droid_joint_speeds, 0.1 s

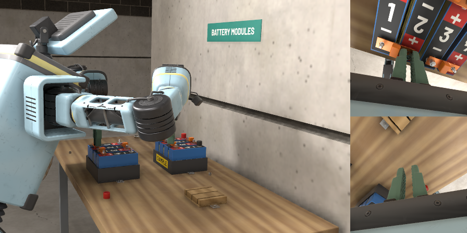R joints 117 81 -71 126 101 -105 93, 370 -385 198, 0 0 -100, -74 -68 0, 13. L joints 124 10 -92 120 -85 86 -80, 319 -17 122, 0 0 -100, -16 -99 0, 9. Torso joints 401. Base. Camera -467 -1329 495, 66 73 -17, 74 -67 3

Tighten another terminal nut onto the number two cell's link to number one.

[0.00, 0.00, 0.00, 0.00, 0.00, 0.00, 0.01, 0.88, -0.10, 0.00, 0.09, 0.03, -0.09, 0.10, -2.11, 1.00, -0.001, 0.000, 0.000, 0.00]
